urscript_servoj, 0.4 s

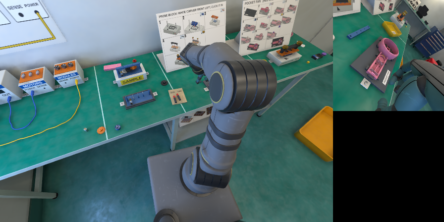R joints 22 12 16 110 -47 61 106, 444 -154 90, 1 0 -100, 4 -100 0, 18, tips 14 18 91, 14 60 91, 5 37 62. Torso joints 443. Base. Camera 7 142 602, 52 -13 -84, -23 -97 0
servoj([0.3840, 0.2173, 0.2736, 1.9175, -0.8202, 1.0649, 1.8507])
rq_move(199)
set_thumb([0.014, 0.018, 0.091])
set_index([0.014, 0.060, 0.091])
set_middle([0.005, 0.037, 0.062])
set_torso([0.443])
set_base([0.000, 0.000, 0.0000])

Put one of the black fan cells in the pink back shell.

servoj([0.2016, 0.1687, 0.3801, 1.9828, -0.7362, 1.2438, 2.0875])
rq_move(208)
set_thumb([0.014, 0.020, 0.090])
set_index([0.014, 0.055, 0.090])
set_middle([0.005, 0.036, 0.063])
